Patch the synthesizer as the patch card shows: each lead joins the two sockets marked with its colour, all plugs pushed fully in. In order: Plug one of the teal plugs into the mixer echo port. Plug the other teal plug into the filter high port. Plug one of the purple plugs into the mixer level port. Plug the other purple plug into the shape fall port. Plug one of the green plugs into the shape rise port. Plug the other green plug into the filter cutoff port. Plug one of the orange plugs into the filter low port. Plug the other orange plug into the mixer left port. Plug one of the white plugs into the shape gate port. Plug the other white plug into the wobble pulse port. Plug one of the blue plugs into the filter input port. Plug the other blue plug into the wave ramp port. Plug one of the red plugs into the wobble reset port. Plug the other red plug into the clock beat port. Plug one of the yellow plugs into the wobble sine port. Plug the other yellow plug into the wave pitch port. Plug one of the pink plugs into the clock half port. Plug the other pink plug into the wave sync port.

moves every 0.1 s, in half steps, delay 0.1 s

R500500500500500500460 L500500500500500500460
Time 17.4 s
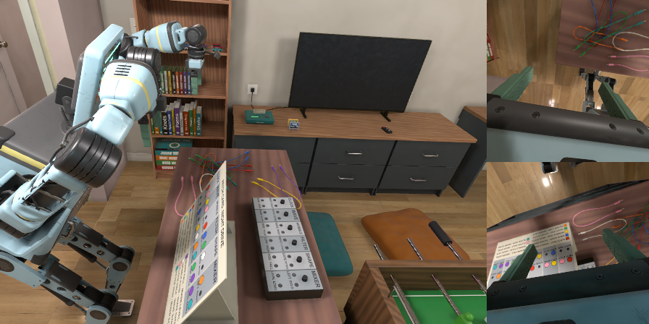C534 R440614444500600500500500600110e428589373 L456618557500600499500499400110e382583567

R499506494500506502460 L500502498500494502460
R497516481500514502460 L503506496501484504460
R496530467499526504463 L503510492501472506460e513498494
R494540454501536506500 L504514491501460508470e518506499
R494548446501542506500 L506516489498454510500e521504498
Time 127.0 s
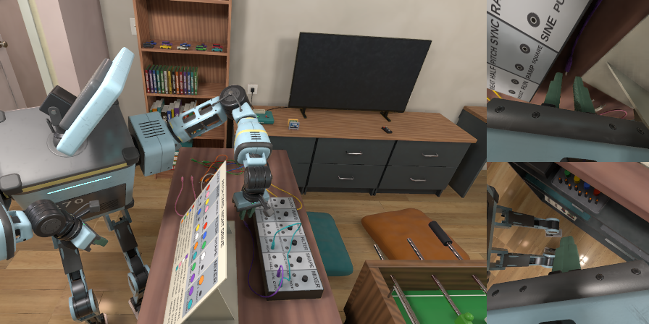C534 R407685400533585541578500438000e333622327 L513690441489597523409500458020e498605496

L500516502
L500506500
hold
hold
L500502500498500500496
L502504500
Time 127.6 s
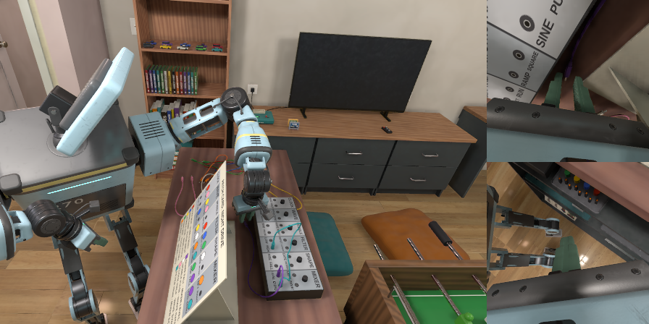C534 R407685400533585541578500438000e333622327 L513693441489597523409500458020e499607496

L502508502
L500512502500500498500
L500512502
L500510500
L500510500
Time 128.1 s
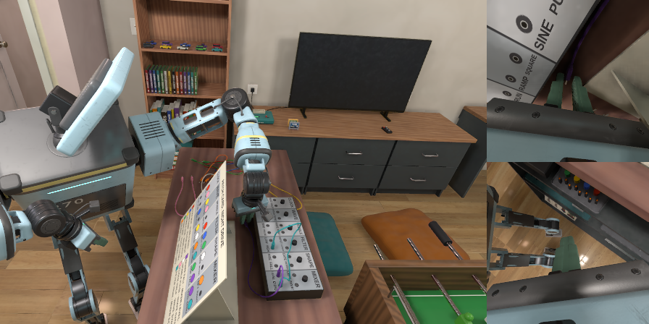C534 R407685400533585541578500438000e333622327 L513696442490597522409500458016e499608496

L500508500
hold
hold
L500500500500500500484
hold
hold
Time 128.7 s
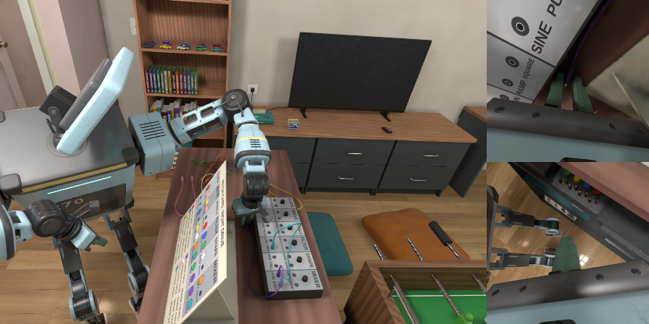C534 R407685400533585541578500438000e333622327 L513697442490597522409500458016e500608495

hold
hold
hold
L494498509500498500500
L485494521500494502500
L478492534500492502500e487498538
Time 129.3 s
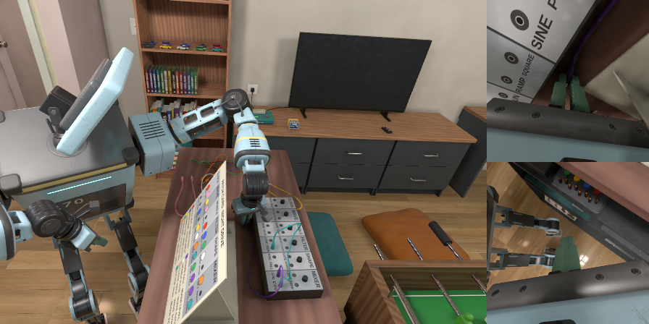C534 R408685400533585541578500438000e333622327 L512697443490597522410500457008e499608497

L472494543500490500500
L467496548502486500500
L464500549502484500500
L465504546502482500500
L469506540500482500500
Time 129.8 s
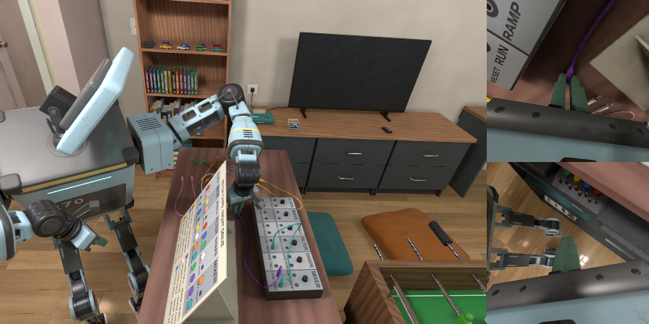C534 R408685400533585541578500438000e333622327 L503696455487597521416500446008e495608510

L477504532500486500500
L485502523500490500516
L493502513
hold
hold
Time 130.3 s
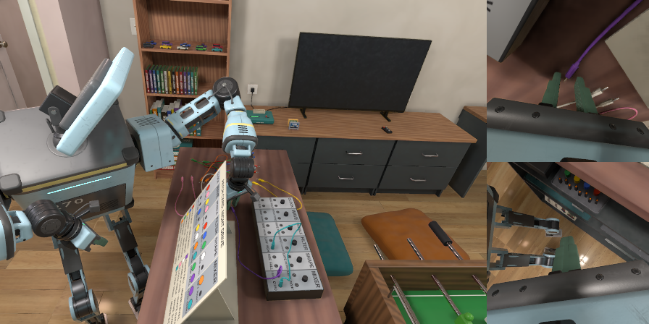C534 R407685400533585541578500438000e333622327 L499697461485597519421500439024e489605516

hold
hold
hold
hold
L500488498503498503510
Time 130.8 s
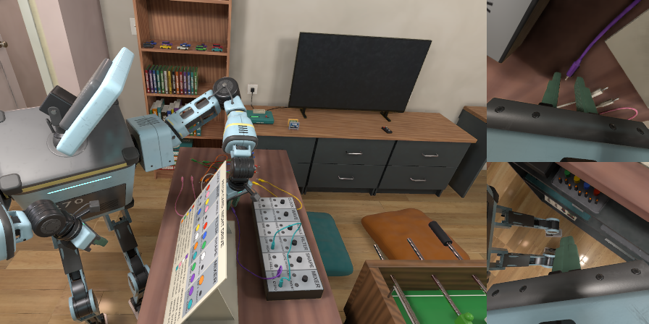C534 R407685400533585541578500438000e333622327 L499697461485597519421500439024e490605516

L501478496509498506500
L504482493519500515500e528524474
L505490489526500520500e543538452
L507494487530500523500
L507494487531498525500e533500415
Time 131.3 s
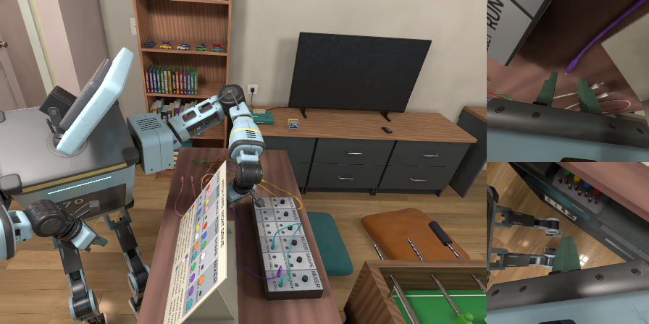C534 R408685400533585541578500438000e333622327 L500693459473590534422500438034e495609510

L505494485531498525500e526488401
L503496484526500522500e517492414
L503496488521500517500
L501498494512500509500
L500498498503500503500
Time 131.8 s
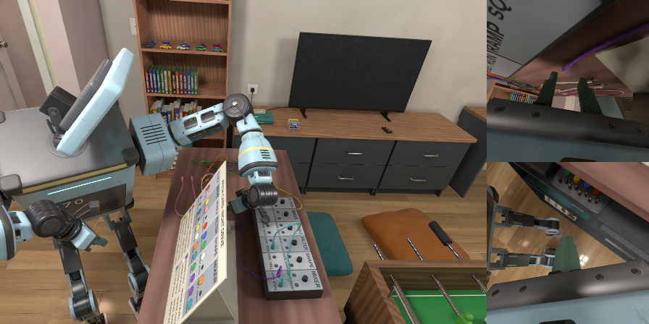C534 R408685400533585541578500438000e333622327 L501692456457572554422500437034e501608487

hold
hold
L500502500500500500489
L500504502
L502508502500498500500
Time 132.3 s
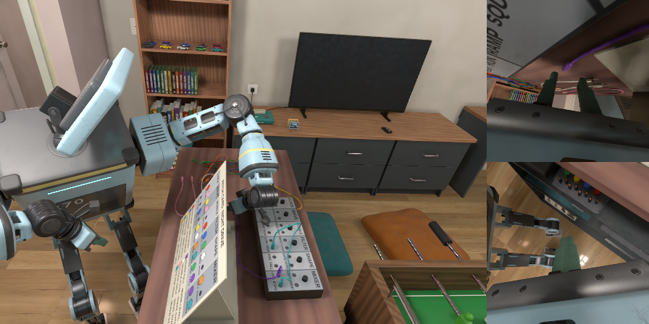C534 R407685400533585541578500438000e333622327 L501692456456572554422500437026e502609486

L502510502
L500512502500498498500
L500510502
L500510502500498500500
L500512500
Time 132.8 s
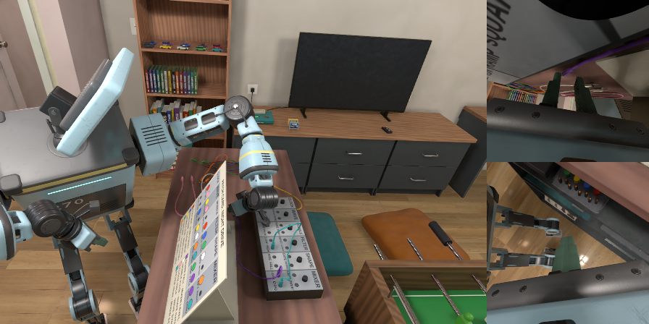C534 R407685400533585541578500438000e333622327 L501694456456572554423501436023e502610485

L500512500
L500510500
L500510500
L500510500
L500500500
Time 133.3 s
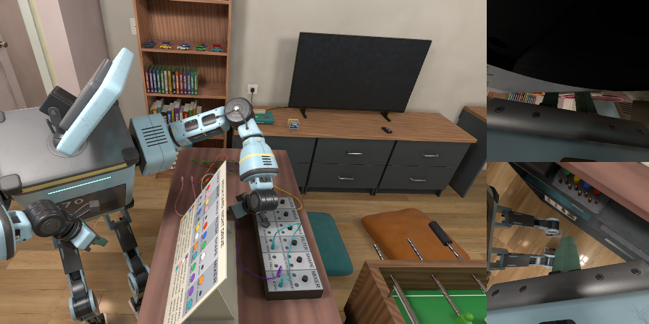C534 R407685400533585541578500438000e333622327 L501697456455572554423500436023e503611485

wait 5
L500500500500500500477
hold
hold
hold
hold
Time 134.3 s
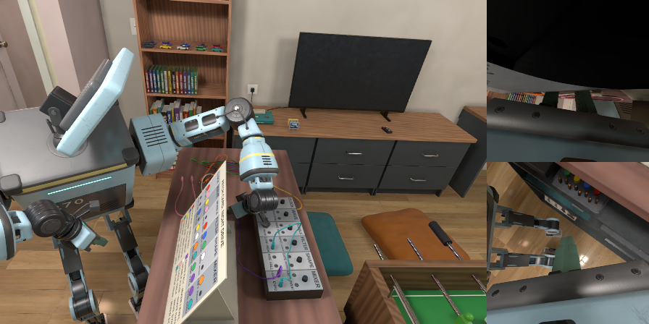C534 R407685400533585541578500438000e333622327 L501697456455572553424500436023e503611485

hold
hold
hold
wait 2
L510484500497502497500
L523466499491504494500
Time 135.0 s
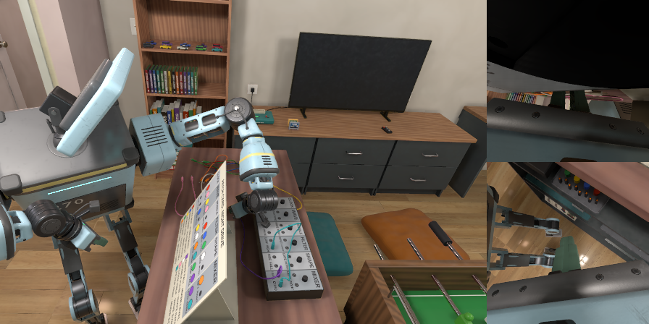C534 R407685400533585541578500438000e333622327 L501696457456572553423500436009e502610486

L534448493486506491500
L542436485481510485500
L546432469470514477500
L545436455459518470500
L541442444454520469500
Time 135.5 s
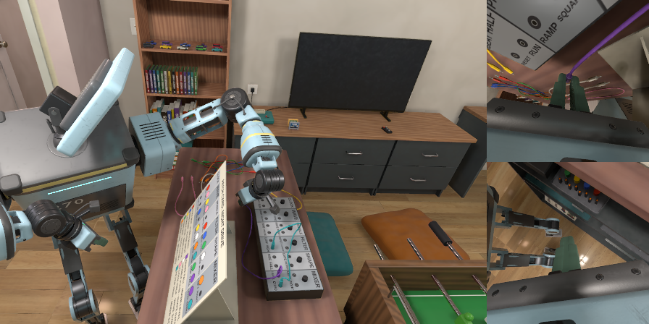C534 R408685400533585541578500438000e333622327 L511682452469585543419499442009e499605494

L538446439453520471500
L537450434451520473500
L536454430448520474500
L533458423448518476500
L531464417446516478500
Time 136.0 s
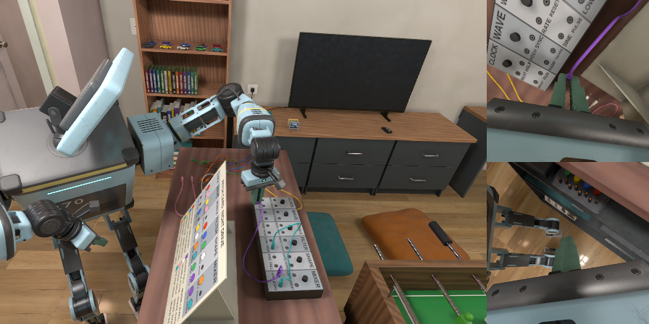C534 R407685400533585541578500438000e333622327 L522667435499600501409500459009e495607507

L528474410445514480500
L526484403445514482500
L525494395444512484500
L524504393446510484500
L524522401454508488500
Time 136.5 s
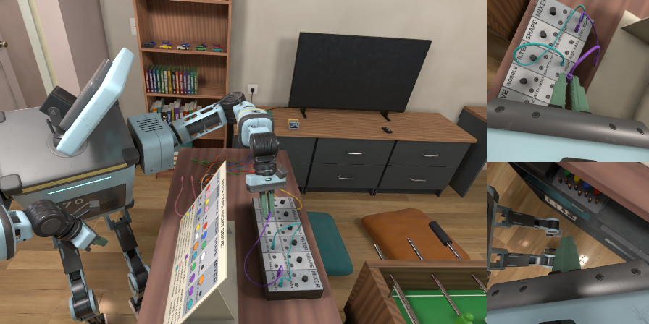C534 R407685400533585541578500438000e333622327 L529661410515586451404500471009e498616510

L523542415465504492500
L519560441480502496500
L516568465
L510562484
L505546495
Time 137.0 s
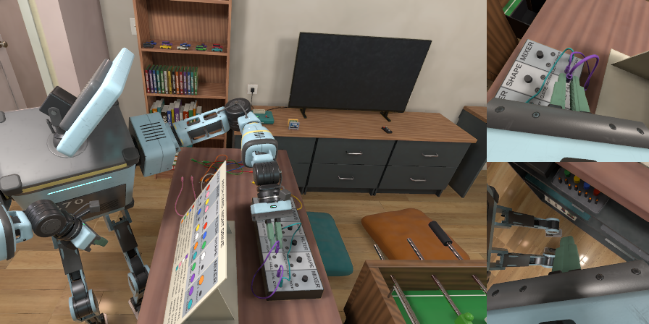C534 R408685400533585541578500438000e333622327 L535672390518569430403500475009e502619501

L502526500
hold
hold
L500502500
hold
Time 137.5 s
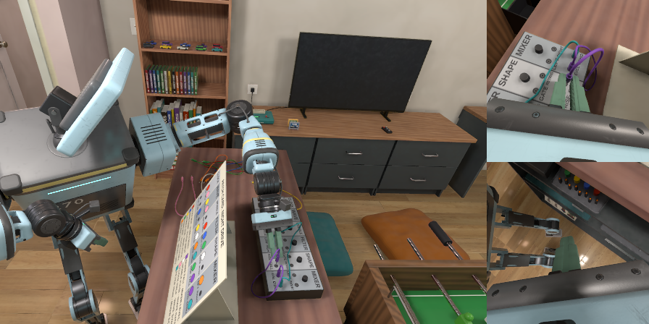C534 R407685400533585541578500438000e333622327 L536678389518569430403500475009e503619499

hold
L500506500
L502510500
L502510498
L500510498
L500510500
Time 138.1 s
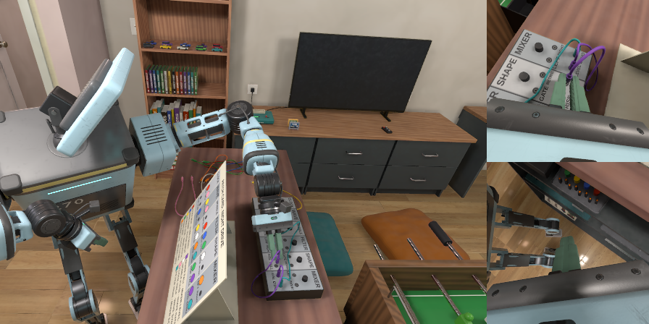C534 R407685400533585541578500438000e333622327 L536680389518569430403500475009e504620498

L500512502
L500512500
L500514500
L500518500
L500524500
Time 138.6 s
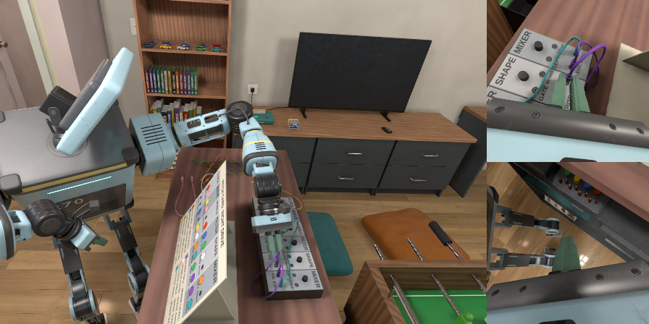C534 R407685400533585541578500438000e333622327 L536681389518568429403500475009e504620498

L502502498502500500500
hold
hold
hold
hold
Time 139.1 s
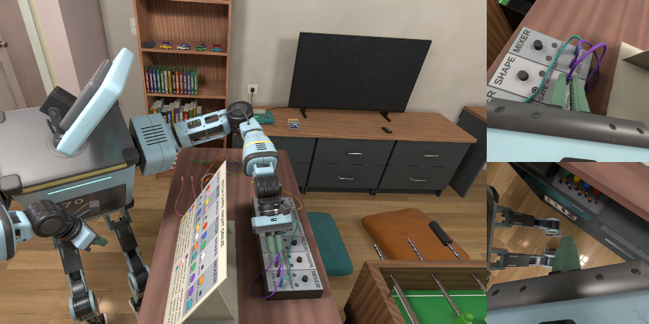C534 R407685400533585541578500438000e333622327 L536682389518569430403500475009e504620498

hold
L500500500498498500500
L500504500
hold
hold
L500510498503500503500
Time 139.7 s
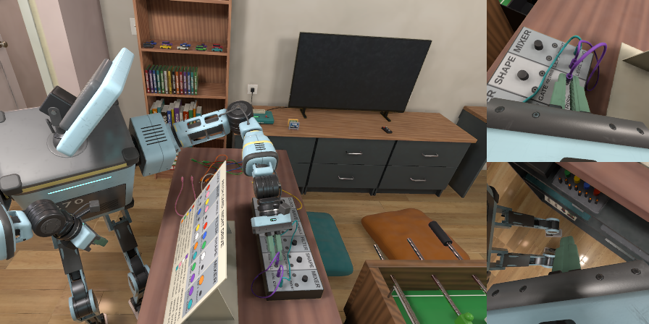C534 R407685400533585541578500438000e333622327 L536682389519569430403500475009e504620498

L500518498505500503500
L500524498506500501500
L500528500508500502500
hold
hold
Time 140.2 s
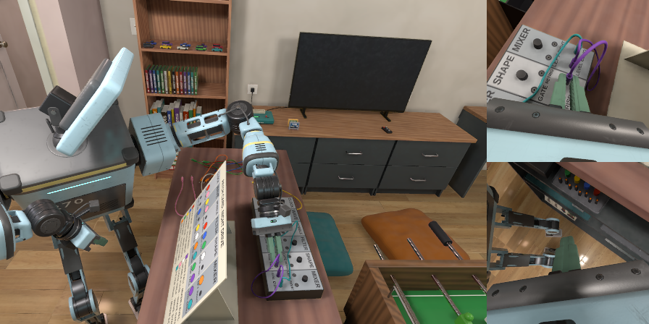C534 R407685400533585541578500438000e333622327 L536683389518571432403500475009e504619496

L502528502507500504500
L502530502509500504500
L502534502511500505500
L501536504
hold
hold
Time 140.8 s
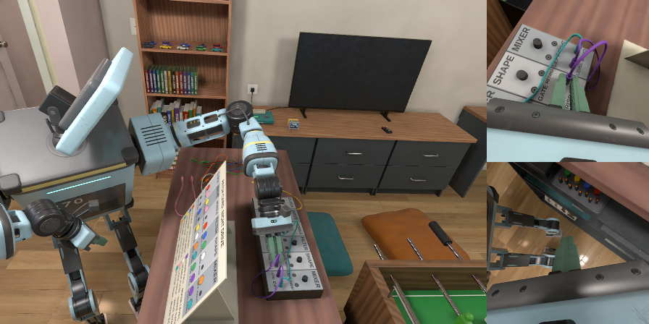C534 R407685400533585541578500438000e333622327 L536683389518572433403500475009e504619495

L501536504507500504500
L499538504503500503500
L501538506502500502500
L501538506502500502500
L501538506503498503500
L501536506503498503500
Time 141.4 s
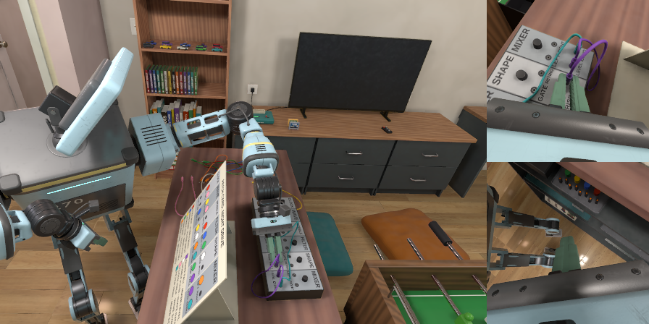C534 R407685400533585541578500438000e333622327 L536683389518569430403500475009e504620497

L499536506
L499536506505500503500
hold
hold
L501540506509500504500
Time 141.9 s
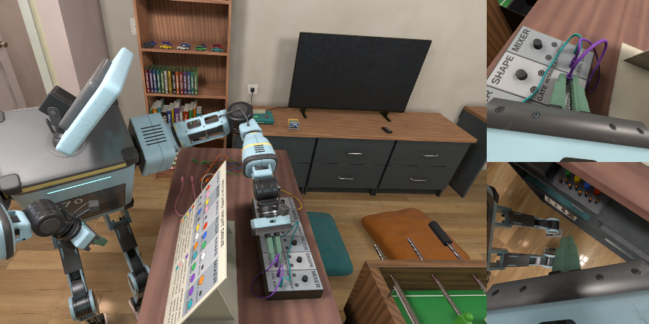C534 R407685400533585541578500438000e333622327 L536683389519567428403500475009e504621498

L500546508
L500550508
L500556508
hold
hold
hold
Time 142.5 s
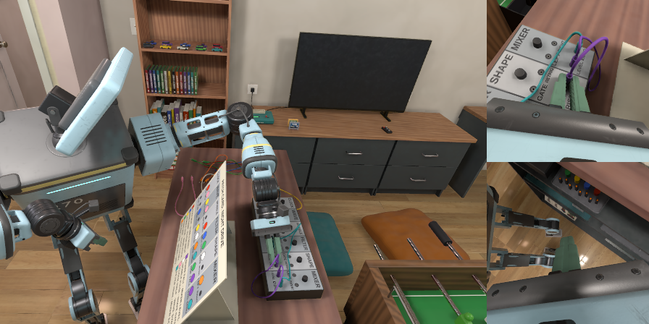C534 R407685400533585541578500438000e333622327 L536684389519566427403501475009e504621498

L500534508
L500520508513500505510
L501518506511500505508
hold
hold
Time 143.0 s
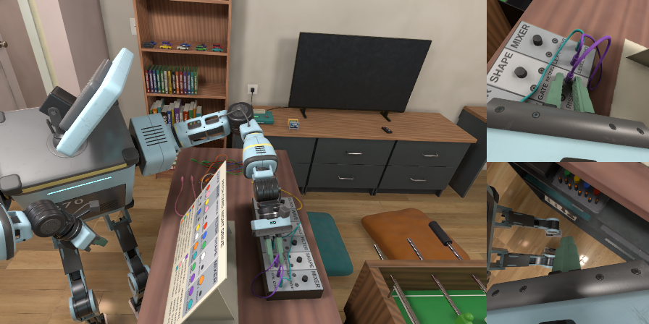C534 R407685400533585541578500438000e333622327 L536685389518569430403500475016e504621497

hold
hold
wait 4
L497494512505500503500
L495472521511500505500
L493440529514500503500
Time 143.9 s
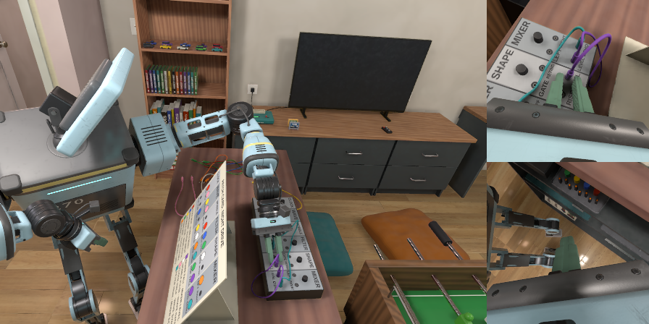C534 R408685400533585541578500438000e333622327 L536682392517573433403499475017e503620499

L490422537516500503500
L489418539518500504500
L492424535516500503500
L494440527514500503500
L495458521510500502500
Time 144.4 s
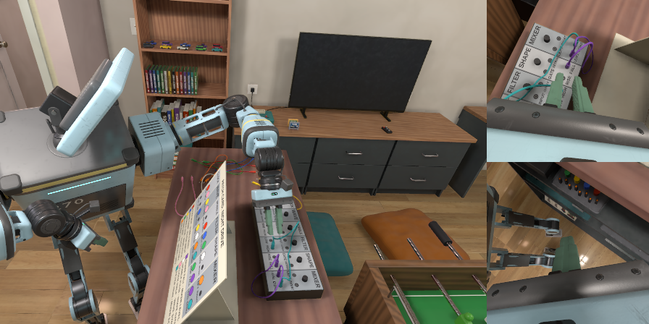C534 R407685400533585541578500438000e333622327 L534663400515581443403500475017e500616504

L497476512
L500492502502500502500
hold
L500502500
L499500504502498498529
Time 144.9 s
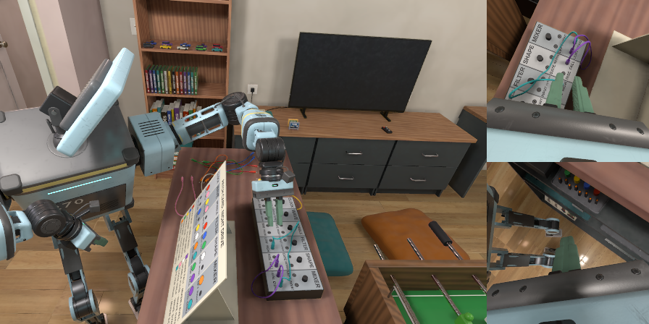C534 R408685400533585541578500438000e333622327 L533659402513583446403499475017e499614505

L497496524508496500500
L493490550516492503500
L488484581525486508500
L483478605531484509500
L478478618536482512500e481500539
